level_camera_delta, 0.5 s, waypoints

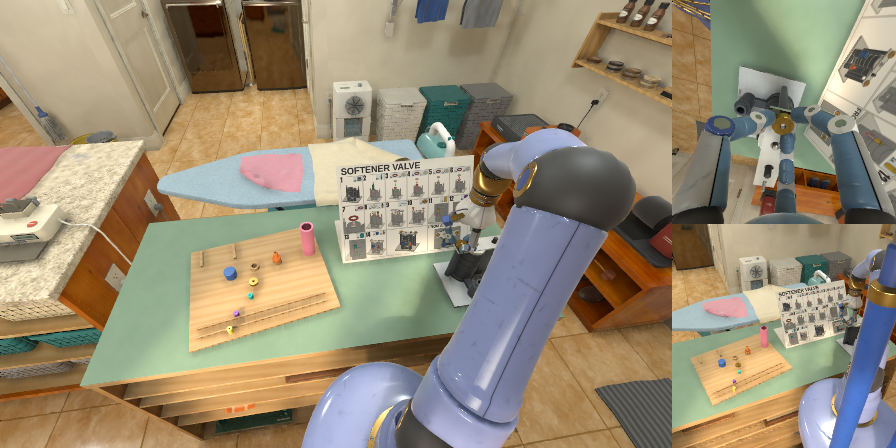R 334 589 502, -1 100 -2, 10 2 99, 24, tips 0 -20 145, 19 7 146, -15 13 144. Base. Camera 750, 0 72 69, 100 0 0

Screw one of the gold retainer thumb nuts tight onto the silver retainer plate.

R502499499501500499483t500509497i484494493m511489494
